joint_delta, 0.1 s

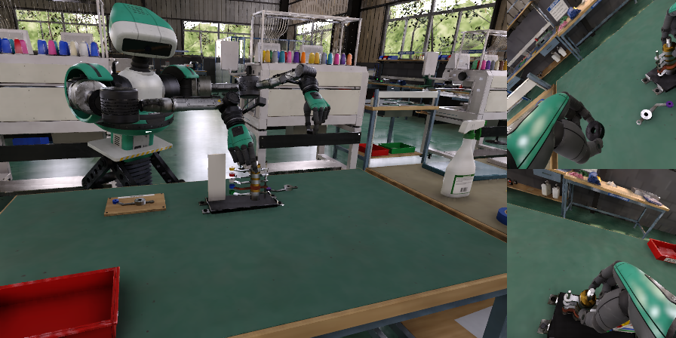R joints 100 19 -91 91 49 -95 130, 608 -18 123, 27 22 -94, 61 -79 0, 20, tips 15 23 125, 15 72 126, 6 44 74, -10 40 66, -22 39 60. L joints 101 47 -75 68 94 -69 -16, 666 259 204, 0 0 -100, -81 59 0, 15, tips 15 -26 124, 15 -67 125, 7 -45 63, -10 -43 56, -22 -42 51. Torso joints 198. Base. Camera 1130 -817 428, -52 79 -31, 83 56 3

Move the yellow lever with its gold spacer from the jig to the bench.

R500500500500500500500493t500505500i500495500m500500500r500500500l500500499 L500500500500500500500485t501487497i502513496m500500500r500500500l500500500 B500500500
